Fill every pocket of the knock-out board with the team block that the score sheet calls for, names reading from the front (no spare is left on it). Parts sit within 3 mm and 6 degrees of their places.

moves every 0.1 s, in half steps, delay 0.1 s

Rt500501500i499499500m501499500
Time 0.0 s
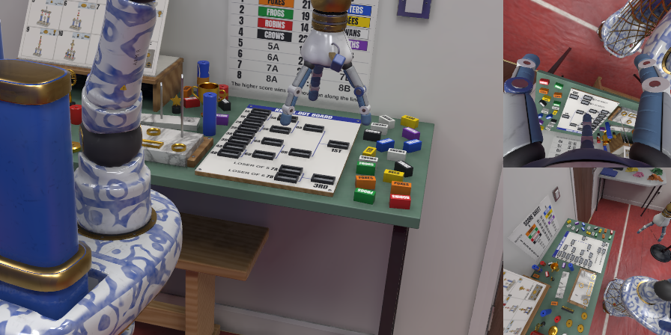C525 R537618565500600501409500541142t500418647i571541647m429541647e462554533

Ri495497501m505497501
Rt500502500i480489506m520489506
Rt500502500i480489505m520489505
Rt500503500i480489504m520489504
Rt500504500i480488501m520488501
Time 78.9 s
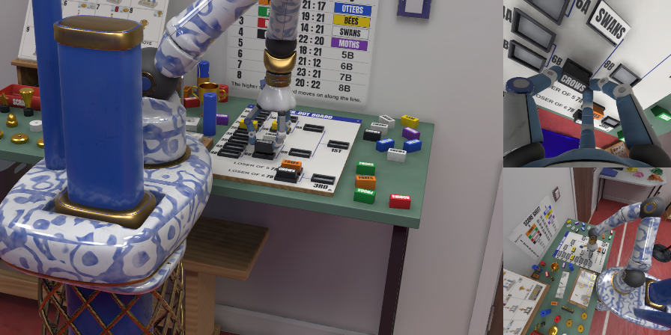C525 R521678665498600500598502478031t500451647i508507646m492506646e515559606

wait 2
R500502500
R500506500501498502500
R500510500
R502510499
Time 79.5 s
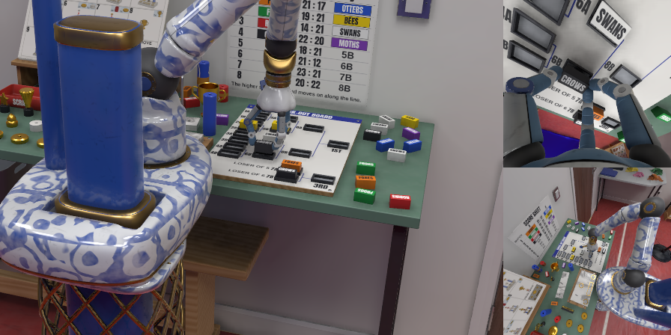C525 R521679665498600501598502479031t500451647i508507646m492506646e516559606

R500510500
R500510500
R500512500
R500508500
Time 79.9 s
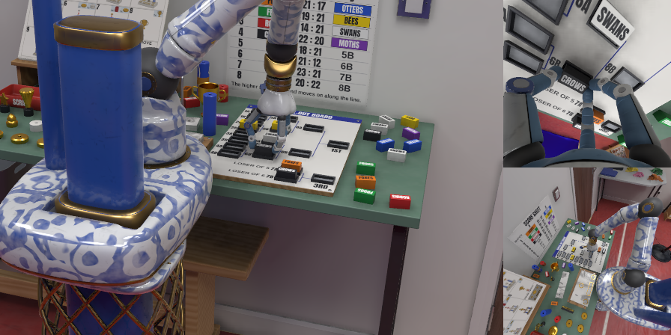C525 R521681665497600501598503479031t500451647i508507646m492506646e517561607

hold
hold
Rt500490500i503502500m497502500
hold
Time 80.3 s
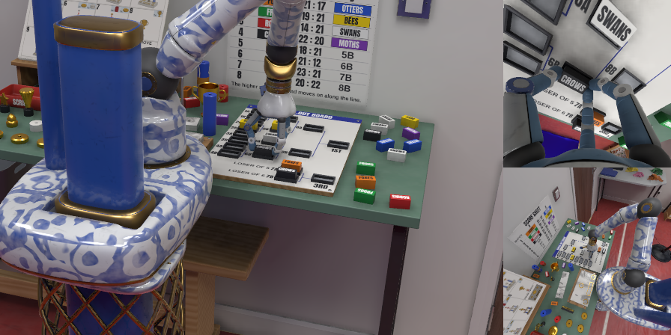C525 R521682665497600501598503479032t500450647i508507645m492506645e517561608

Rt500490500
Rt500491499i503502500m497502500
R500500500t500497500i503501501m497501501
Ri503500501m498500501
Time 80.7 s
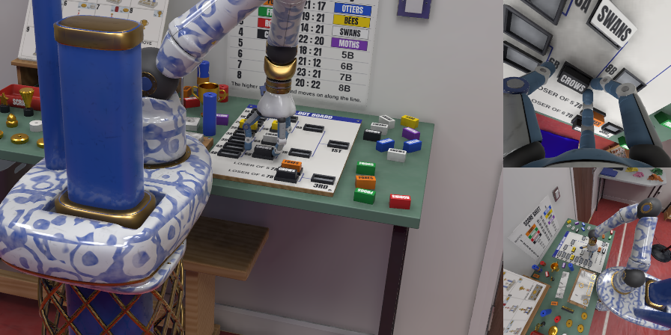C525 R521682665497600501598503479044t500438647i511509645m488508645e517561608

Rt500502500i502499501
hold
Ri500499500
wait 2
R502492499
R507482497
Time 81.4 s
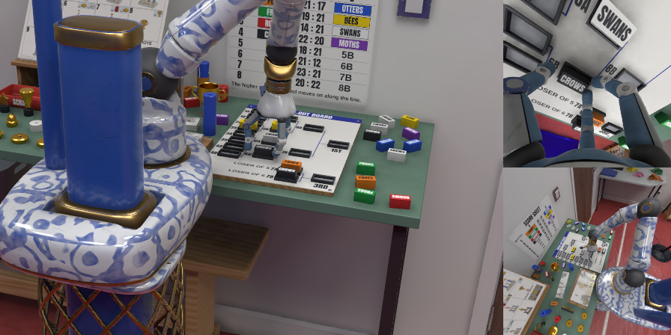C525 R522682665497600501598503479045t500440647i513508646m487508646e517561607

R518470492
R532464484500498500500
R557472470500494500500
R582486457499492498500
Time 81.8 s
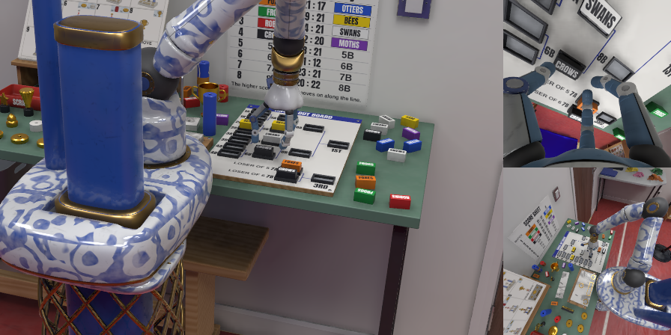C525 R529675662498600501598502481045t500440647i513508646m487508646e515560600

R598496448499492498500
R607500445499492498500
R608502442499490498500
R608500442499490498500
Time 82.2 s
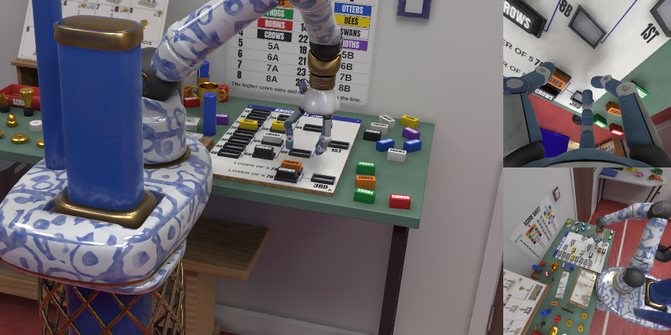C525 R552675650498600501599502488045t500440647i513508646m487508646e520566590

R608500442501490497500
R604504443501490497500
R592512451499492498500
R573518463498494496500
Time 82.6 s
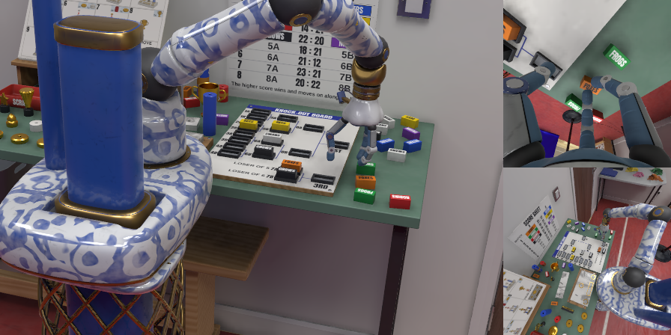C525 R572675639498600502600502494045t500440647i513508646m487508646e523574585

R546518476498496496500
R523512488
R507506497499498498500
hold
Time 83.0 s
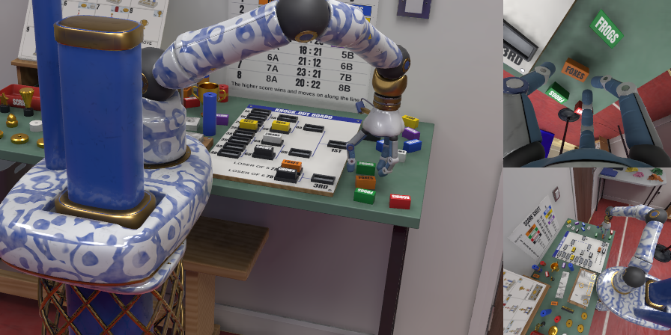C525 R580679635499600501600501497045t500440647i513508646m487508646e527580583

hold
hold
R501508502
R499518503
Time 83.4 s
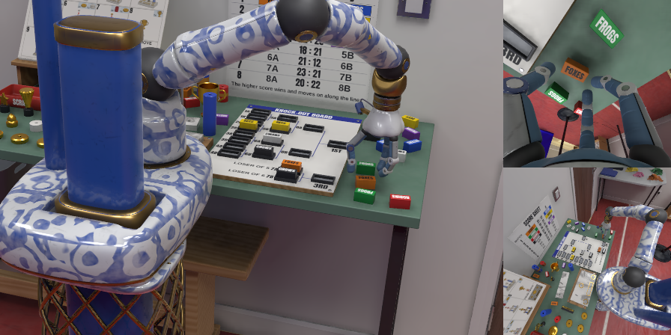C525 R580679635500600501600500497045t500440647i513508646m487508646e527580584

R499524503
R500524500
R499518498
R500510500
